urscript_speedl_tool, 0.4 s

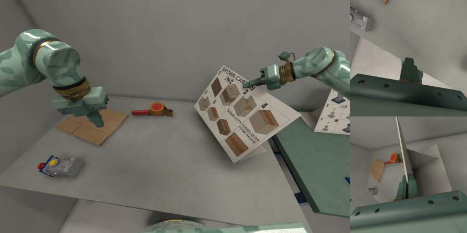R 325 284 469, -57 67 48, 82 50 28, 3. L -253 295 255, 0 100 0, 97 0 23, 0. Base. Head -3 46. Camera 639, 0 72 70, 100 0 0

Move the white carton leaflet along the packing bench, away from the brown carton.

speedl(in_tool([0.065, 0.218, -0.109, -0.30, 0.26, 0.35]), a=5) # right
rq_move(255) # right
speedl(in_tool([0.000, 0.000, 0.000, 0.00, 0.00, 0.00]), a=5) # left
rq_move(255) # left
set_base([0.000, 0.000, 0.000])
set_head([0.00, 0.00])
